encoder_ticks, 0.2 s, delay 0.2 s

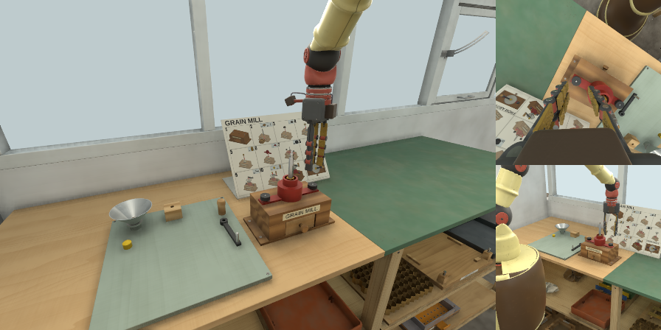R joints 37 29 28 74 0 50 132, 561 -398 177, -1 0 -100, -20 98 0, 42. Torso joints 343. Base. Camera 231 163 428, 68 -63 -38, -69 -73 -2
2468,2377,2364,2888,2046,2613,3549,42,343,0,0,2048

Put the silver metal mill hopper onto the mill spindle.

2408,2329,2312,2875,2044,2729,3373,94,342,0,0,2048
